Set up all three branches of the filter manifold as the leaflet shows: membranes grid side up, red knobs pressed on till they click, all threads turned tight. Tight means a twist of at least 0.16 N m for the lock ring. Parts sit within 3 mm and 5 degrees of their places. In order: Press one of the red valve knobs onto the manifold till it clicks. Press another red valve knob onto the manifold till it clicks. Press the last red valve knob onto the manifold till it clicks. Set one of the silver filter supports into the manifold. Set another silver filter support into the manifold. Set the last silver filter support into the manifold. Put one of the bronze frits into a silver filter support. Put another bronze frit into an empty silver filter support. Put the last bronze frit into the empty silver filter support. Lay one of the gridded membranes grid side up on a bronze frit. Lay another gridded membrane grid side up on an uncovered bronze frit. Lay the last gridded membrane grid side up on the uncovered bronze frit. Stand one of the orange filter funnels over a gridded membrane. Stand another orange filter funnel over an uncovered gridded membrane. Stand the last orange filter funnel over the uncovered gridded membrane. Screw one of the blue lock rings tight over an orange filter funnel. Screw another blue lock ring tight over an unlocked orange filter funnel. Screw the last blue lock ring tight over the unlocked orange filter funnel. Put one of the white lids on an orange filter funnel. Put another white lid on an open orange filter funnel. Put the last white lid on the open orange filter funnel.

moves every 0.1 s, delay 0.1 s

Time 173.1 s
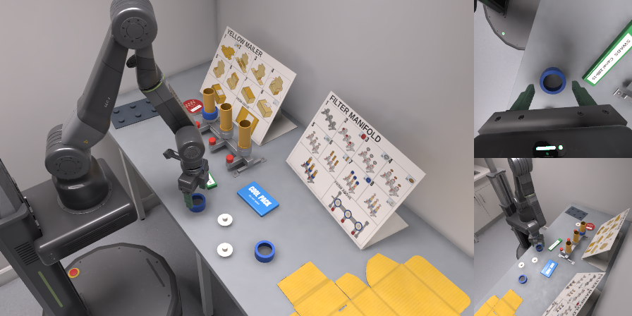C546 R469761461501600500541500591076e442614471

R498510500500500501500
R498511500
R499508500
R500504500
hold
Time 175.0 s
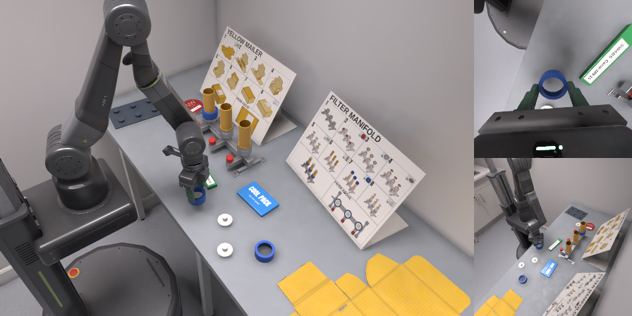C546 R470755463500600500535500594058e436610470

R507456526500486500500
R510461532500485500500
R512466537500484500500
R513471541500483501500
R514476544500483501500
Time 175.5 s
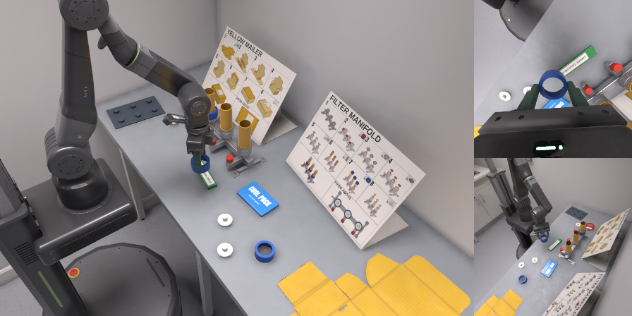C546 R475731480500600500505500600058e415602471

R515480545500483500500
R515482546501483500500
R514482547501484500500
R514482547500484500500
R514482546500485500500
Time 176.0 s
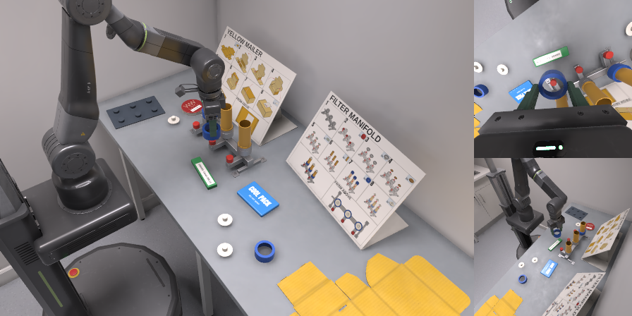C546 R482721502500600500476500597058e416603477

R515484546501486500500
R515487547501487500500
R513492542501490500500
R511500534501493500500
R507505522501496499500
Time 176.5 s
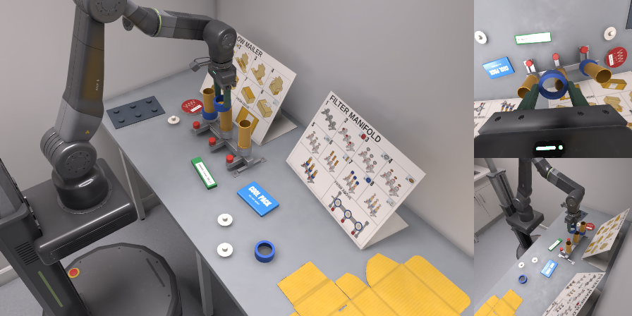C546 R491713530500600500451500587058e422609490

R502507509
R500505502500500500500
hold
hold
hold
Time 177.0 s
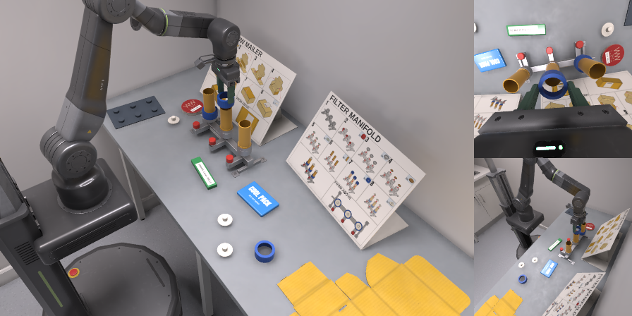C546 R492716534500600500449500586058e424611493

hold
hold
R499499499
R499499498
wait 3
R499506499
R499512499
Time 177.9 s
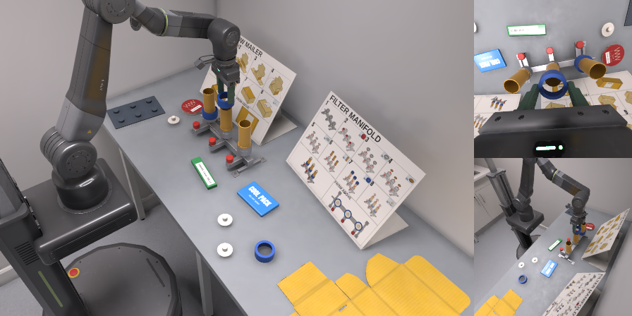C546 R492716534500600500449500586058e424610493

R500516500
R500518500
R499520499
R499521499
R499523499
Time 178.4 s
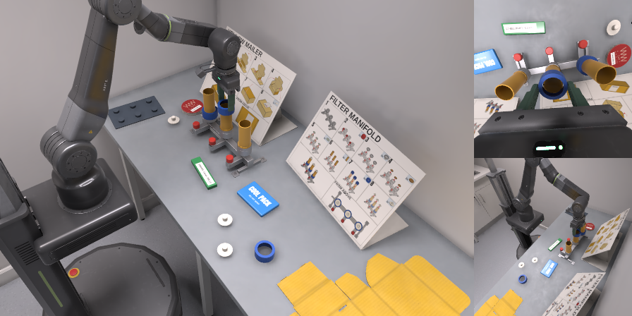C546 R492725534500600500449500586058e427613496

R499526499
R499528499
R499526500
R499522500
R499517499
